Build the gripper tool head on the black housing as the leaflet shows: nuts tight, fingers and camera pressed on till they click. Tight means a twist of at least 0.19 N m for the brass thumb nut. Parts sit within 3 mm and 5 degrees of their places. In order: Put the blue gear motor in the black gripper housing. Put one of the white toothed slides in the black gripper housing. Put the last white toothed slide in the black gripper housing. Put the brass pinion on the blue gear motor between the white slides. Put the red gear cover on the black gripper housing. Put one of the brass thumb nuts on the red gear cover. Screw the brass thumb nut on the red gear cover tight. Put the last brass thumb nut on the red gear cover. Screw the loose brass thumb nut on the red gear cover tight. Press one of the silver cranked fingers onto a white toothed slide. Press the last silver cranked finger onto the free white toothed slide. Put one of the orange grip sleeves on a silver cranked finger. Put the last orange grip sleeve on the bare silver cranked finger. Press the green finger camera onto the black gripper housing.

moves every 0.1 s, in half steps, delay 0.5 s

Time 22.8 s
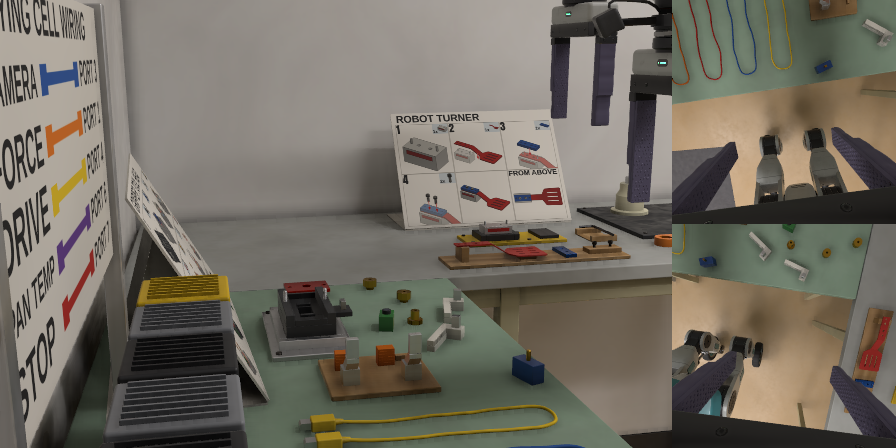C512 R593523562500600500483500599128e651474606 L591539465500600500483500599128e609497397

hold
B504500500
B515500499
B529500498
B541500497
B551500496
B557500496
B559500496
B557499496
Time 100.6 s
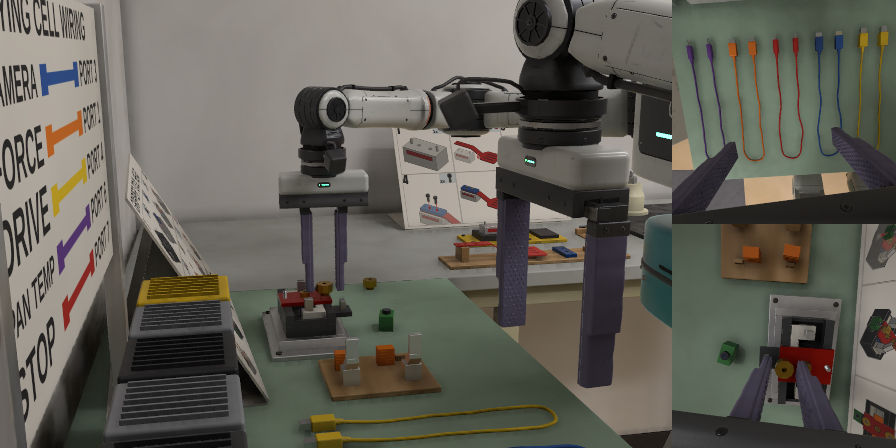C512 R493582535500600500402500480034e552519582 L543557408500600500475500597128e586506348

R500500500500390500479
R500502500500432500500
hold
hold
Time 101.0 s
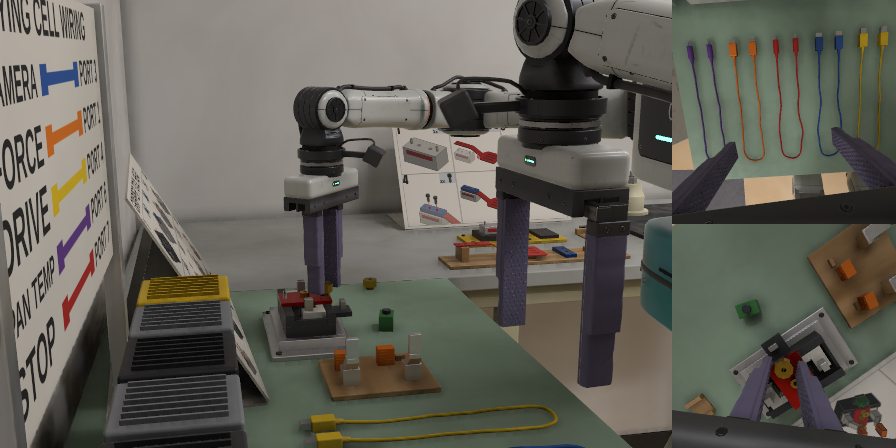C512 R493582536500600500445500416034e552519582 L543557408500600500475500597128e585506348

hold
hold
R500500500500550500500
R500500500500600500500e503496503
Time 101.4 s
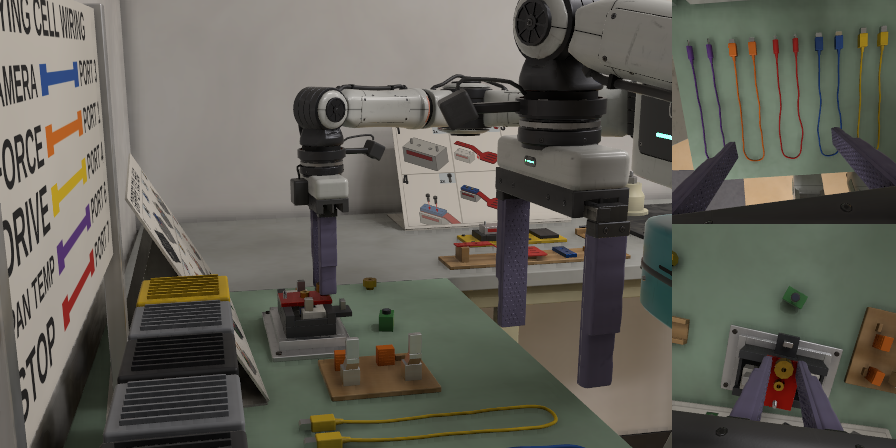C512 R493582536500600500527500404028e552519581 L543557408500600500475500597128e586505348

R500500500500614500500
R500500500500616500500
R500500500500618500500
R500500500500616500500e501496502
R500500500500616500500
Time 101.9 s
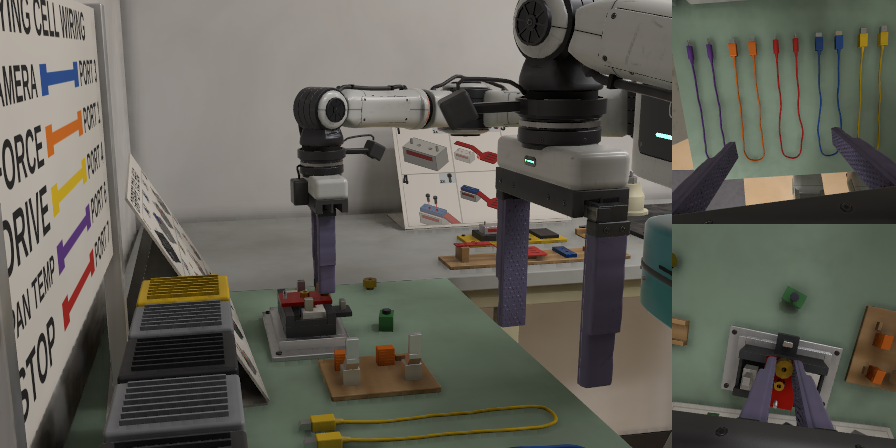C512 R493582536500600500513500401022e552519581 L543557408500600500475500597128e586505348

R500500500500618500500
R500500500500618500500
R500500500500616500500
R500500500500616500500e500500500
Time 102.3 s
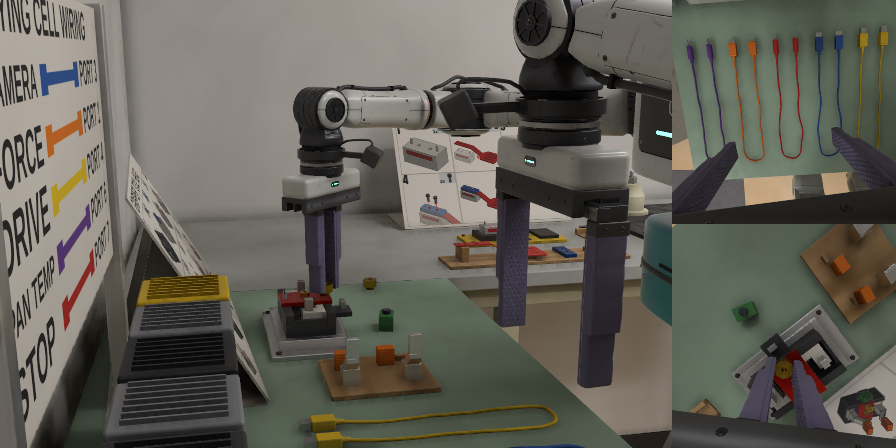C512 R493582536500600500431500428022e552519581 L543557408500600500475500597128e586505348

R500500500500618500500
R500500500500618500500
R500500500500616500500e500500500
R500500500500616500500
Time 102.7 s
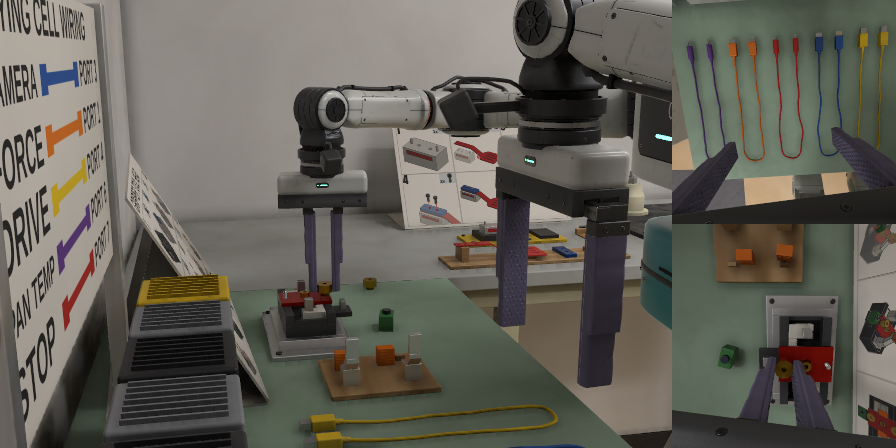C512 R493582536500600500400500508022e552519582 L543557408500600500475500597128e586506348

R500500500500612500500
R500500500500584500500
R500500500500556500500e497492499
R500500500500544500500
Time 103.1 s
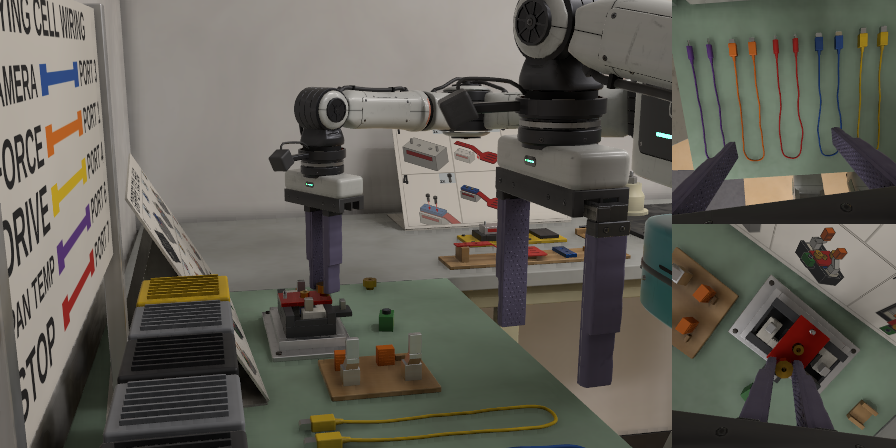C512 R493582536500600500444500583022e552520582 L543557408500600500475500597128e586505348

R500500500500540500500
R500500500500540500500
R500500500500540500500
R500500500500540500500
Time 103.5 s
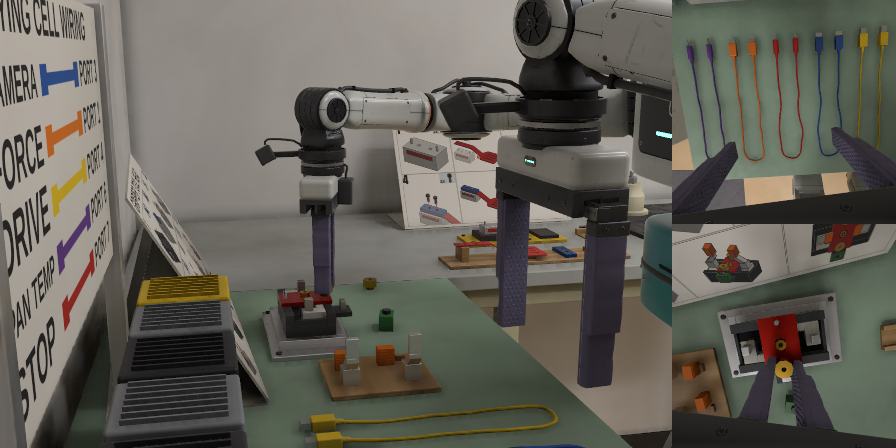C512 R493582536500600500514500599022e552521582 L543557408500600500475500597128e586505348

R500500500500540500500
R500500500500540500500
R498500501500540500500
R498500501500532500500
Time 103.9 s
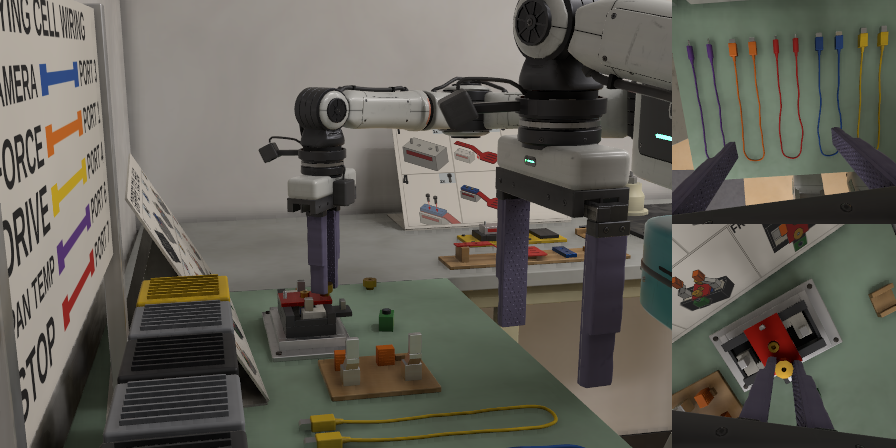C512 R493582536500600500549500587022e552520582 L543557408500600500475500597128e586505348

R500500500500522500500
R500500500500516500500
R500500500500494500500
hold
